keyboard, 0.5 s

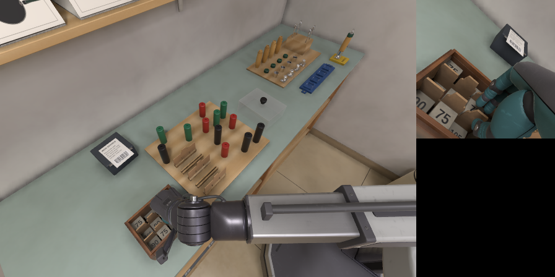R -124 602 152, -1 100 0, -76 -1 65, 15, tips 15 32 122, 24 63 123, 7 62 123, -8 31 78, -19 32 71. Base. Camera 1538, 0 81 59, 100 0 0

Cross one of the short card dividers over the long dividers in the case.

> d49 r60 w43 z5
